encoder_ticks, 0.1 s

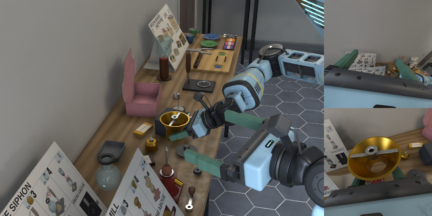R joints 89 47 -99 116 15 -71 -88, 562 -218 1013, 85 -6 -52, -7 -100 0, 59. L joints 44 58 30 131 -95 75 23, 380 361 1400, 89 -46 -7, -44 -88 16, 110. Torso joints 505. Base. Camera 324 950 1792, 21 -84 -50, -97 -23 -2
3066,2587,919,3363,2214,1245,1052,59,2549,2712,2394,3540,967,2903,2314,110,505,0,0,2048

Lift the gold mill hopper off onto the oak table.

3004,2596,906,3337,2144,1219,1114,49,2549,2713,2394,3540,967,2903,2314,110,505,0,0,2048
